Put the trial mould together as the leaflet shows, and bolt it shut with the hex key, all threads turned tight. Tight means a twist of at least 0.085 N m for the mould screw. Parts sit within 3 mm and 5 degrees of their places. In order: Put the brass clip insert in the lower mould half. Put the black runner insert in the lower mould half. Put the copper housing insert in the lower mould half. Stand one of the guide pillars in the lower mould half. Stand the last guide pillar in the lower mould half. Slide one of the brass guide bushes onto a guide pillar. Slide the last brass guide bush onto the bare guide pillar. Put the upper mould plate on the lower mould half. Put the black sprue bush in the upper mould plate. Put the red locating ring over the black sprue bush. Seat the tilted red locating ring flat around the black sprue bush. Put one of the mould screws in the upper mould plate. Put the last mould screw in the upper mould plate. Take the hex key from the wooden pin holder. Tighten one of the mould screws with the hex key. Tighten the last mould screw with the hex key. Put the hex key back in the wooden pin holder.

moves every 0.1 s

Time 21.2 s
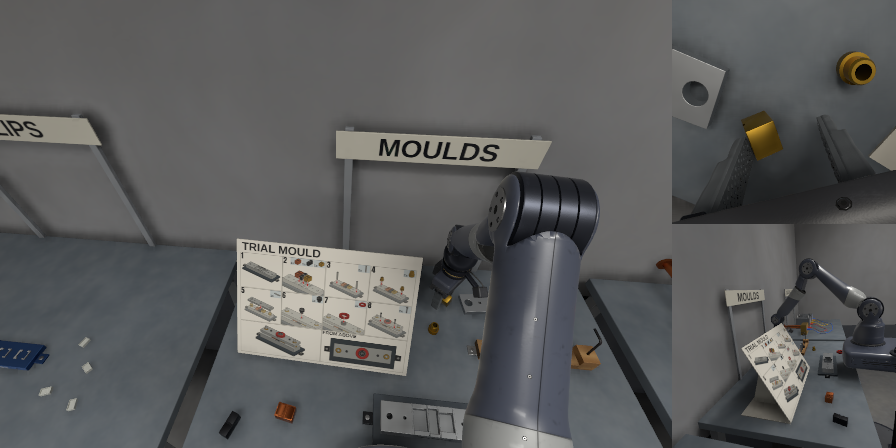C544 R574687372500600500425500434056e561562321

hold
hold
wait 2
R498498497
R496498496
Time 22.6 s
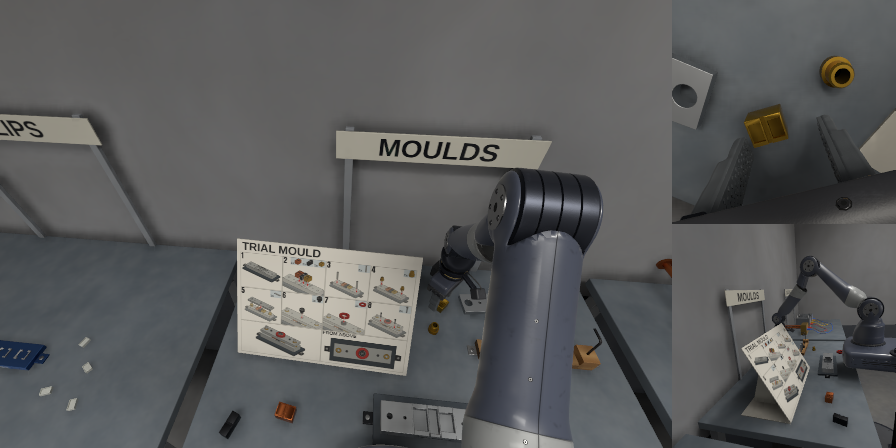C544 R572685370500600500425500434056e559560319

R509499506
R504499502
hold
hold
R502507501500500499500
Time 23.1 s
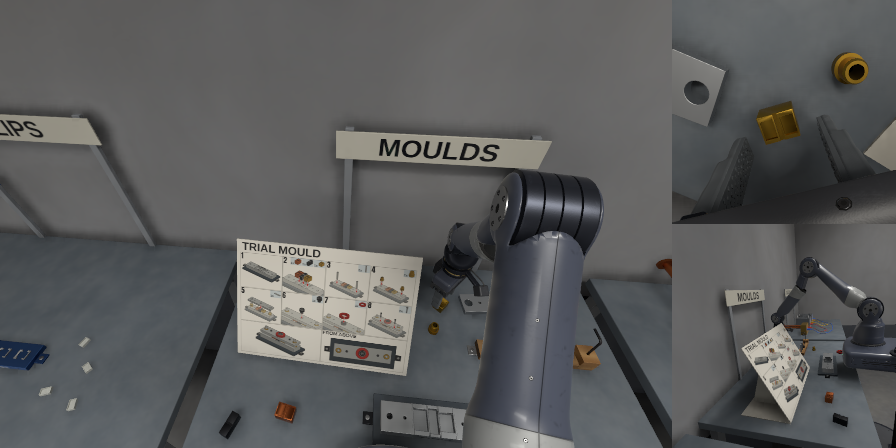C544 R573685372500600500425500434056e560561320

R503515502
R502518501
R502515499
R501508499
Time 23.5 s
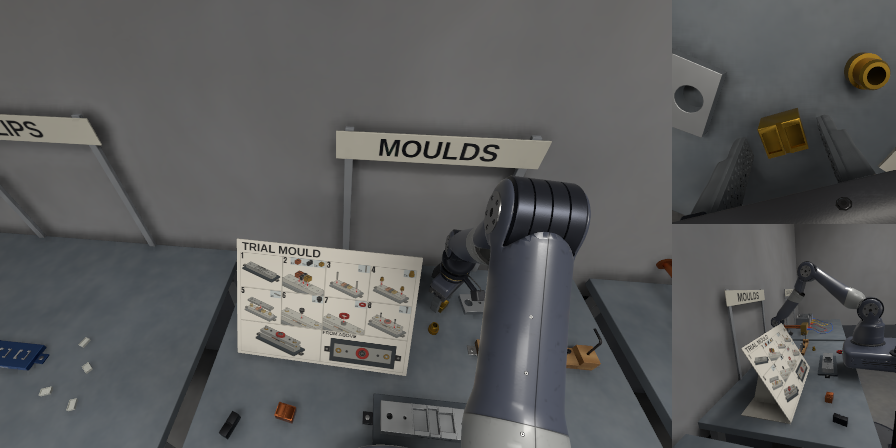C544 R574692372501600500425500434056e561566323

hold
hold
R500499499500500500460
R500499499500500500460
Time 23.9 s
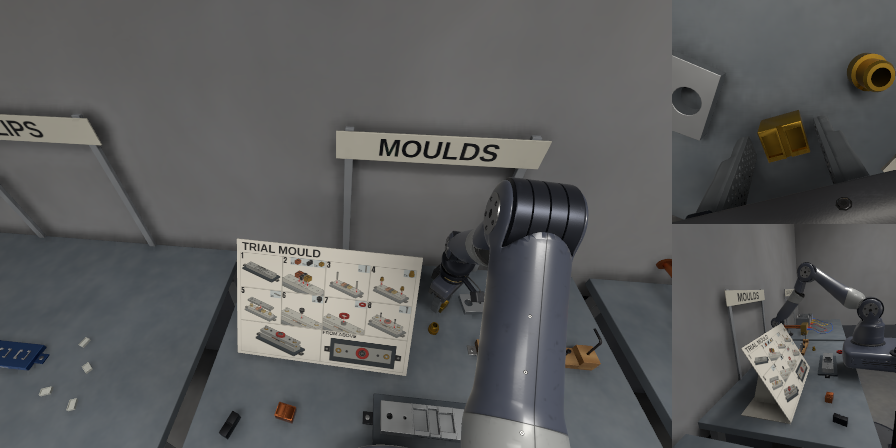C544 R574693372501600500425500434046e561566323

R500500499500500500460
R500500499500500500460
R500499499500500500466
hold
R500497499
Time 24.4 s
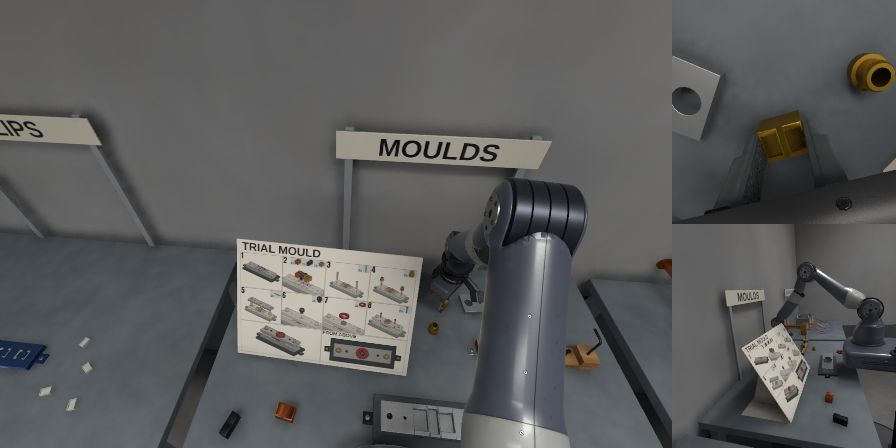C544 R574693372501600499425500434033e561567323

R500489498500498500500
R499478495500494500500
R495469484500489500500
R490467472500485500500
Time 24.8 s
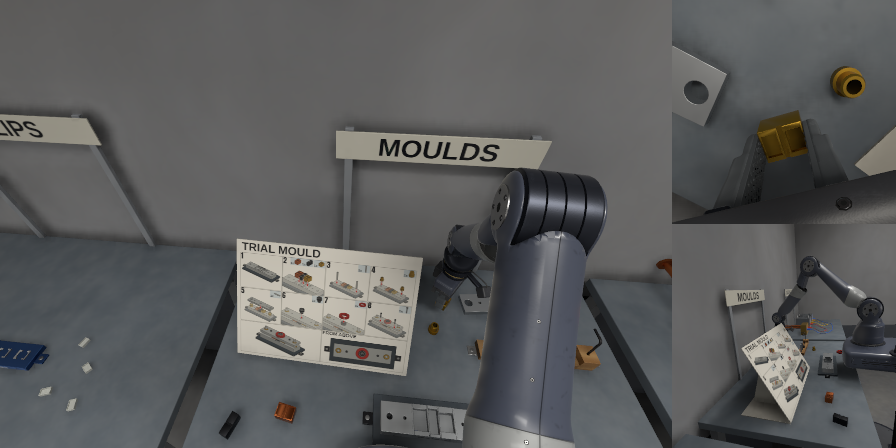C544 R572683368501600500433500425033e560560319

R487472463500482500500
R485479457500482501500
R484486454500482501500
R483491454500482500500
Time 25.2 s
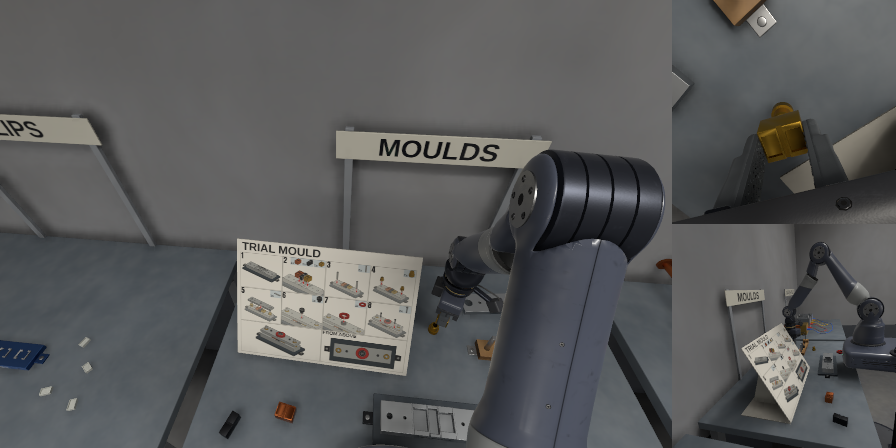C544 R566675350500600500456500410033e556547307

R483495454499482500500
R484498454499482500500
R486502457500484500500
R487505463500486500500
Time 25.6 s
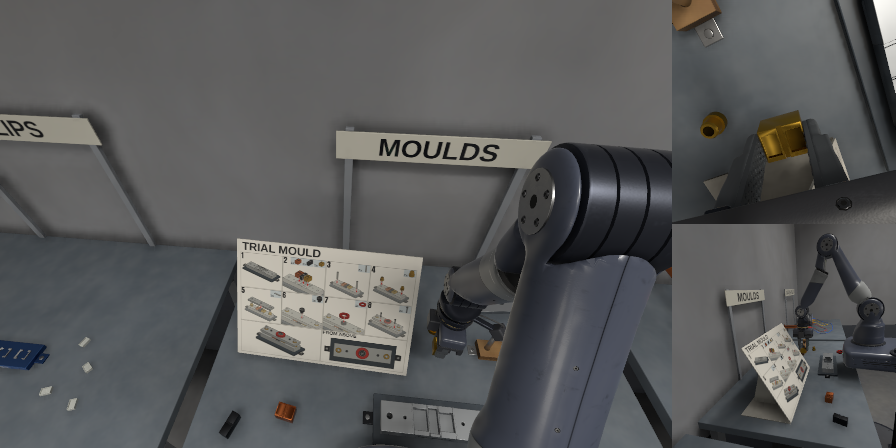C544 R559676331501600500480500402033e553540298

R491506474499490500500
R495506486499494500500
R498505494500497500500
R500503497500498500500
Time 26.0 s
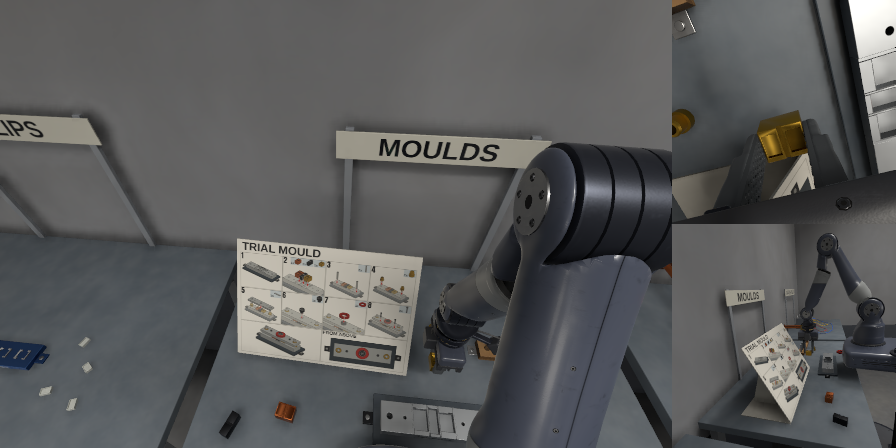C544 R557678326501600500489500401033e551540298

hold
hold
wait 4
R501500500
hold
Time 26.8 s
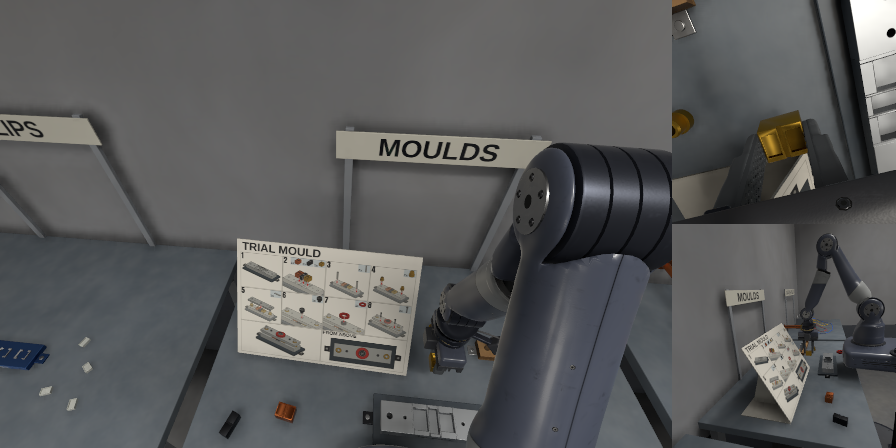C544 R557679326501600499489500401033e552540299

hold
R500499499
hold
B496499500
B484496500
B469491500
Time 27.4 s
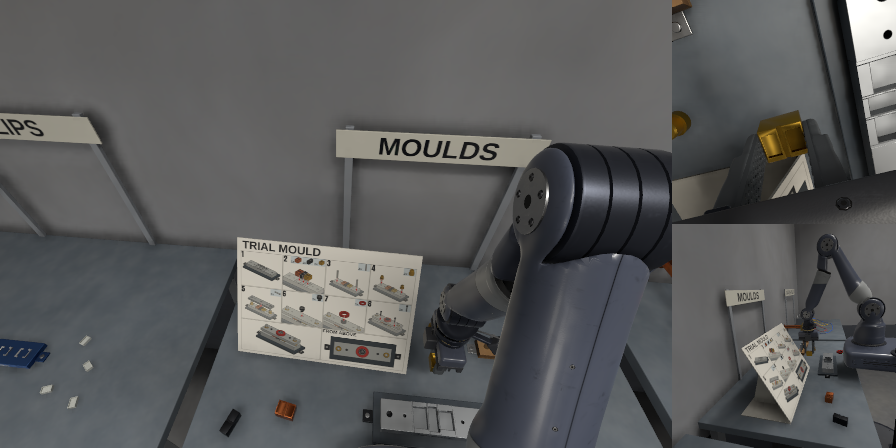C544 R557679325501600499489499401033e552540298

B457487500
B453486500
B455488499
B465490499
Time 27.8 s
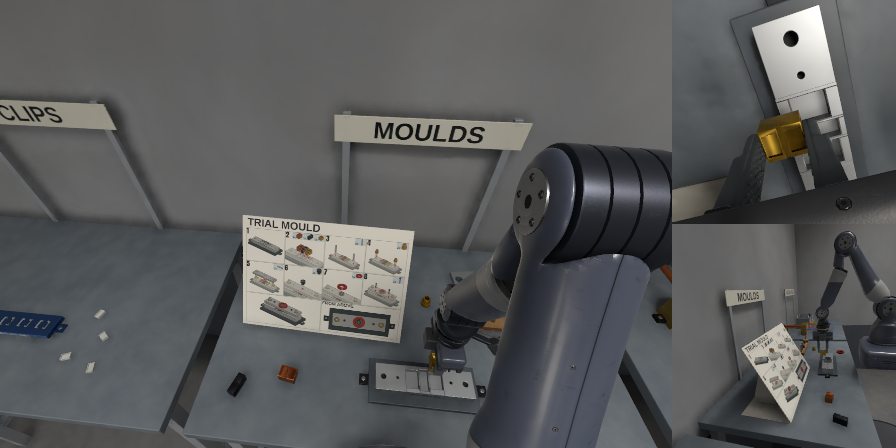C544 R557679326501600500489500401033e552540299

B480494500
hold
hold
hold
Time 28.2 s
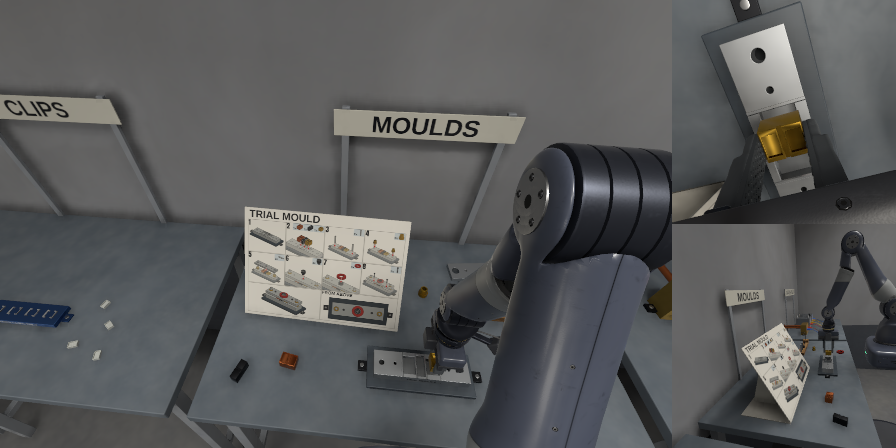C544 R557679326501600500489500401033e552540299

hold
hold
hold
hold
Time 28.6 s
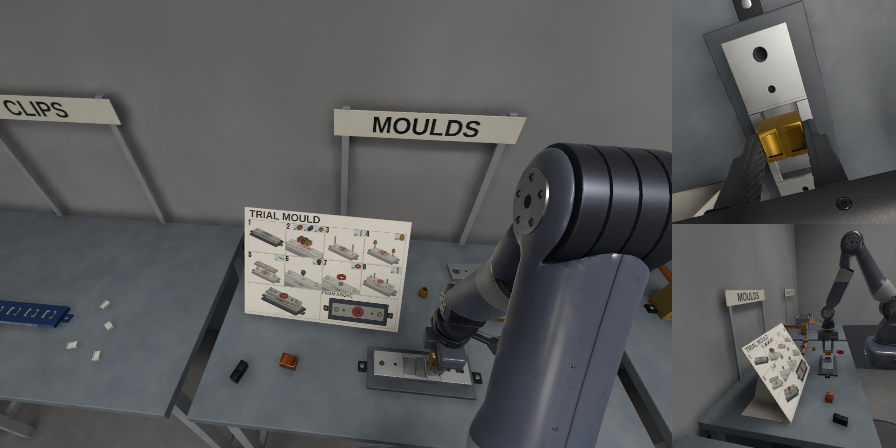C544 R557679326501600499489500401033e552540299

hold
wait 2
R500507500
R500515500501499501500
R501514500
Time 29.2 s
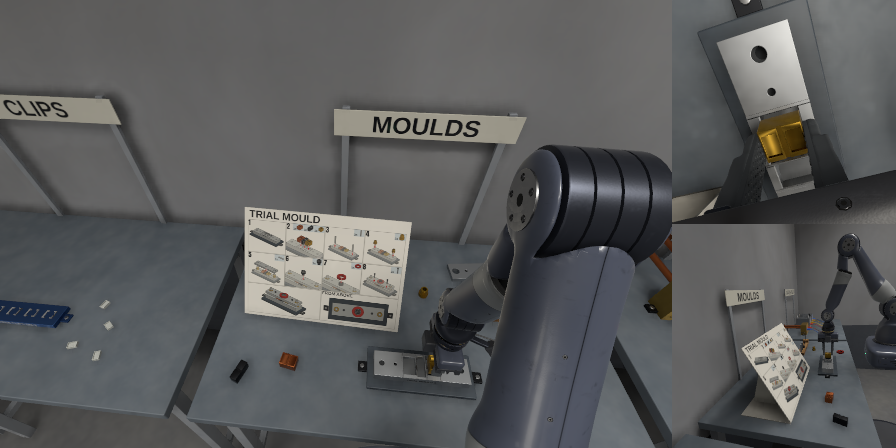C544 R557683326500600500490500400033e552543302

R501509500
R500508500
R500511499
R501513499
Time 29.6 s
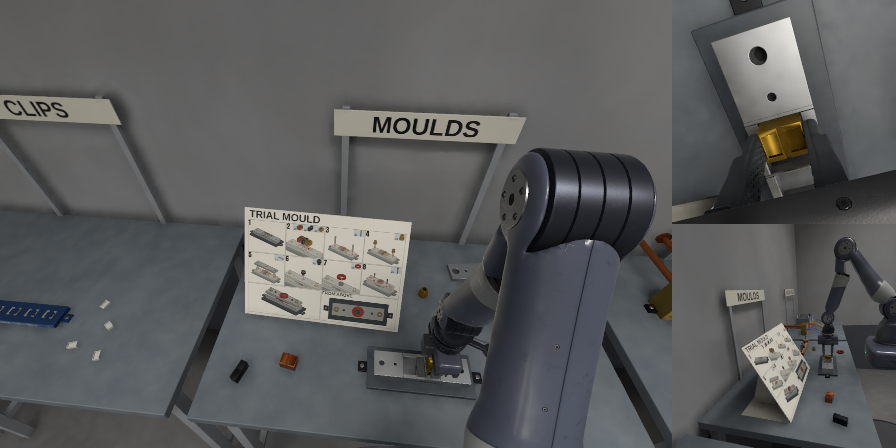C544 R557687326500600501490501400033e553546306

R501514499
R500511499
hold
R500504499
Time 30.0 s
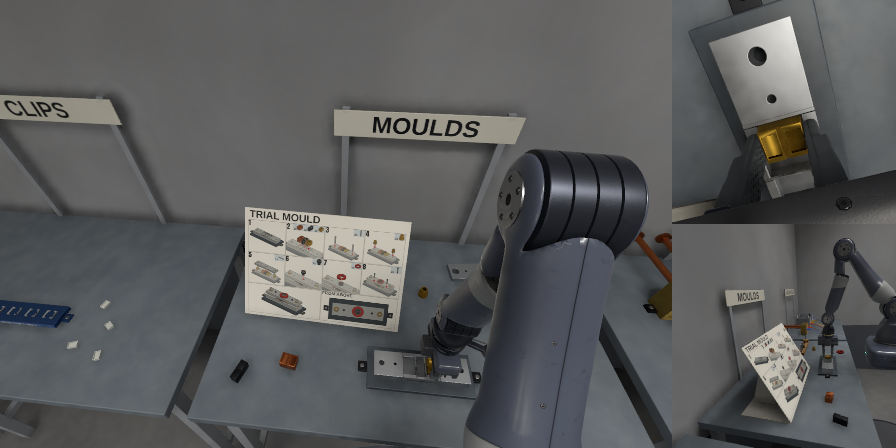C544 R557687327500600501490501400033e553547308

R501498499
R501497499
hold
hold
R500497499500500500515
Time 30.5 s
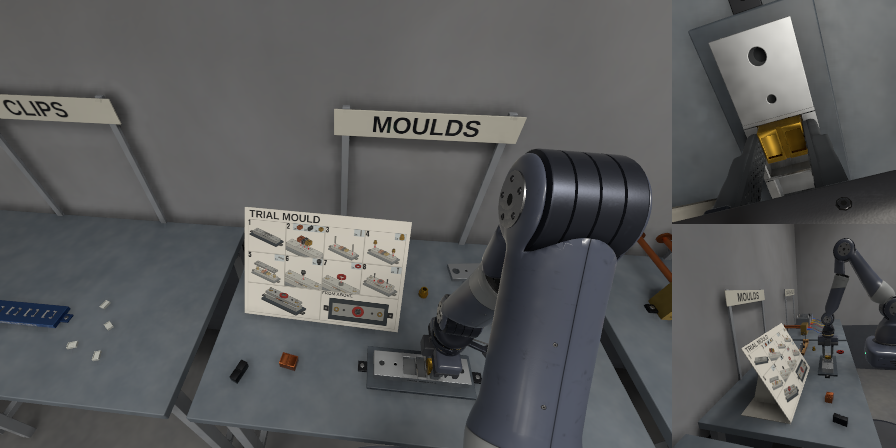C544 R557687326500600501490501400033e553546307

hold
hold
hold
R500494499500501500520
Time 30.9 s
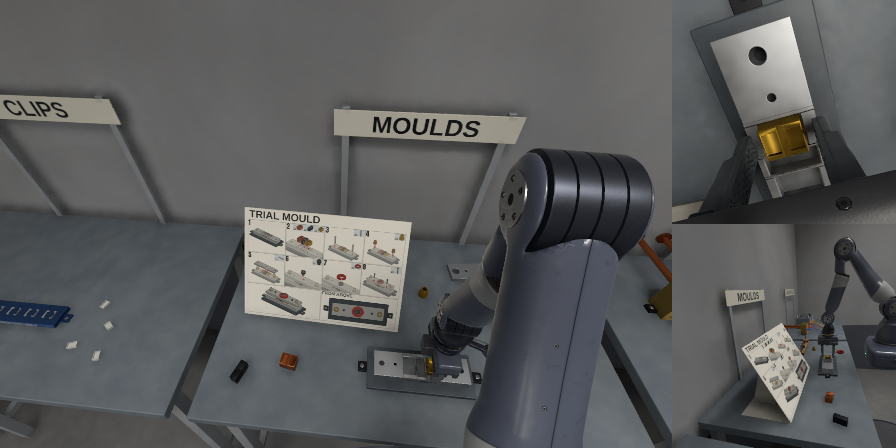C544 R557686326500600500490500401053e553546306

R498483499
R487475499500502500500
R469472499500503500500
R454476500500504500500
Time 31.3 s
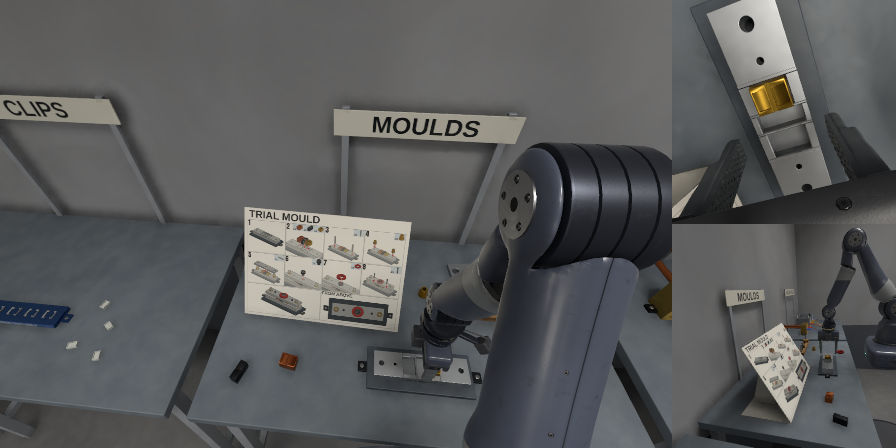C544 R548676326500600501486501401068e547539298

R448484500500505500500
R445490500500505500500
R444493500500504501500
R445496500500504501500
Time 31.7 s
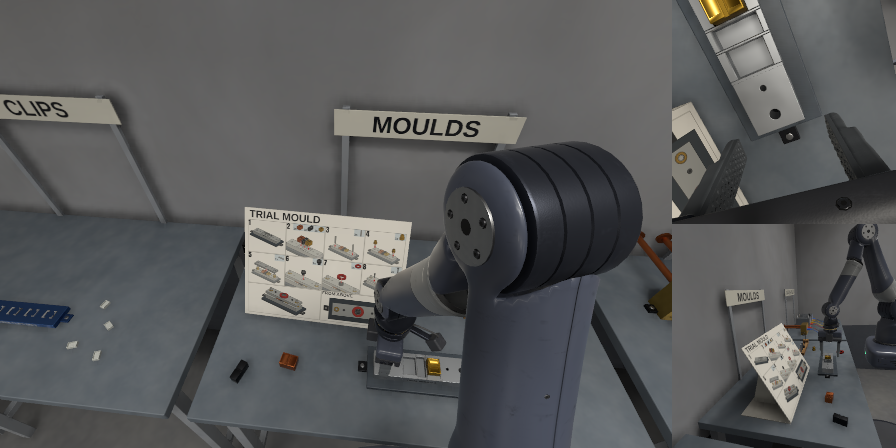C544 R524672327501600501479501402068e534536292

R445498499500505501500
R445500499500505501500
R444501500500505501500
R444503500500504501500
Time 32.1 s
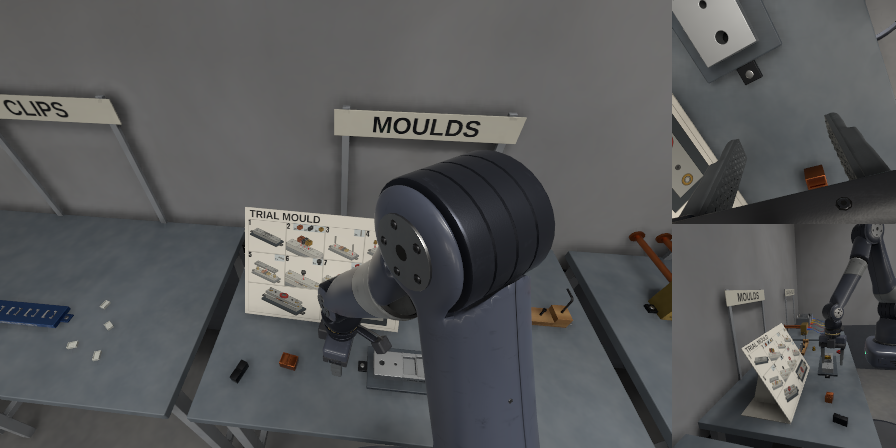C544 R500672327501600501472501404068e522538291

R444504500500504501500
R444505500500505500500
R445506500500505501500
R446507500500504501500
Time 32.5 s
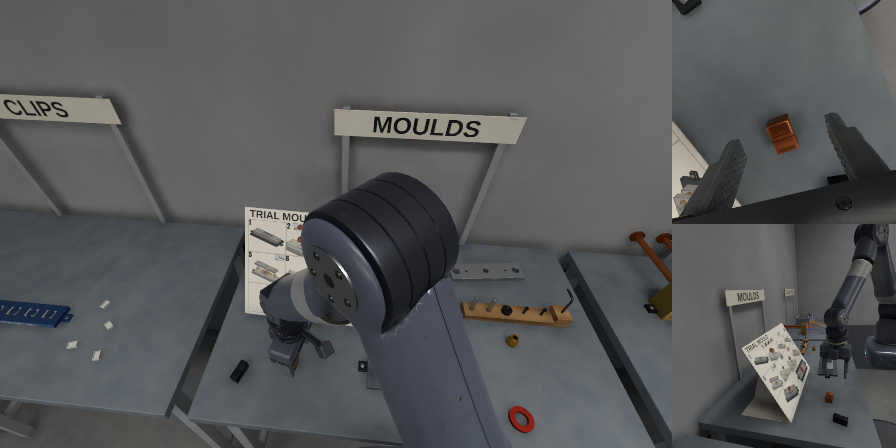C544 R476674327501600501466501406068e508544291

R446508500500504501500
R446510500500504501500
R447513500500505501500
R453515500500505501500
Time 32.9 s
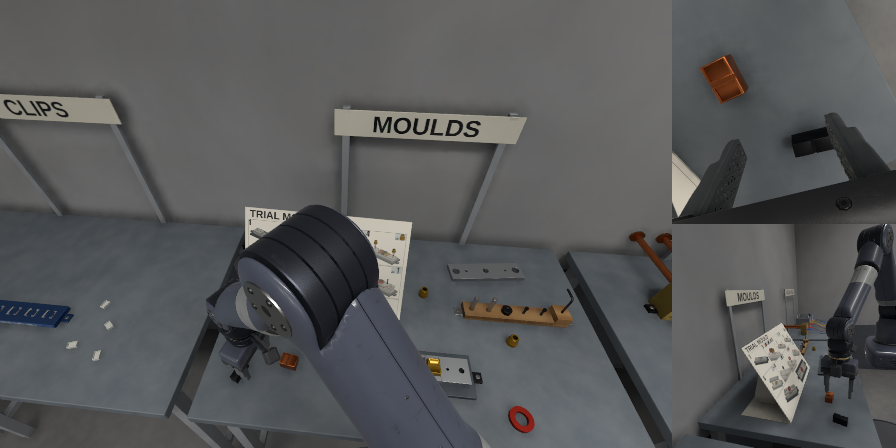C544 R453679327501600501459501409068e494553292

R461516500500503500500
R473515500500502500500
R487512500500502501500
R497507500
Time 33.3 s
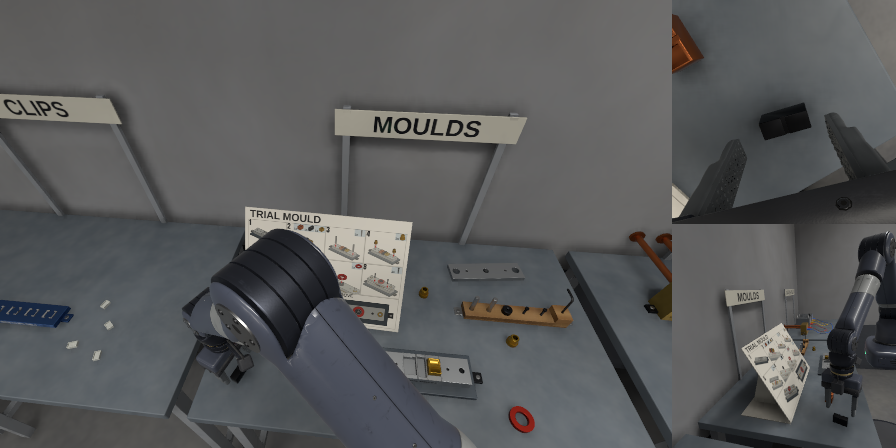C544 R443685327501600500456501410068e486562293

R500502500
hold
hold
R500508499500499500500
R500516499
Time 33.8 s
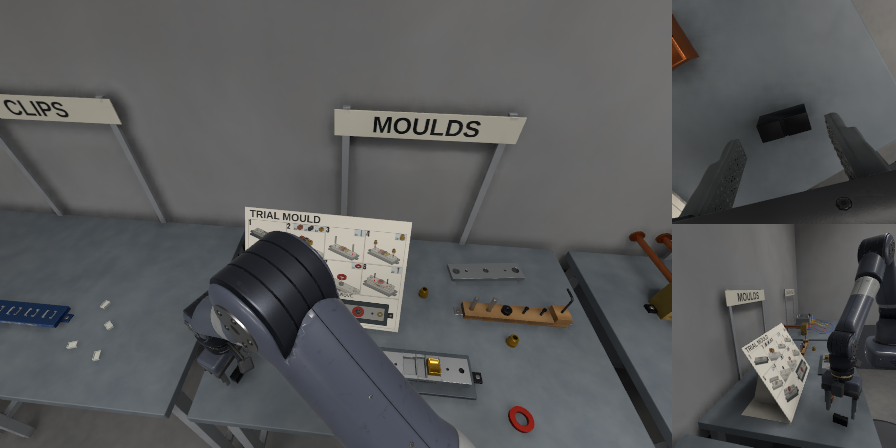C544 R442688327500600500457500410068e485563294

R501518499500499500500
R501514500
R501508500
hold
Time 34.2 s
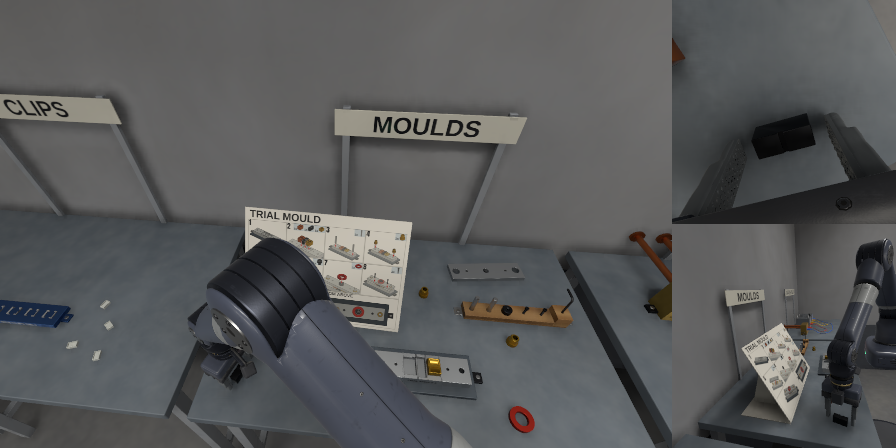C544 R442693327500600500457500410068e483567295

hold
R501499499500500500460
R501499499500500500460
R501500499500500500460
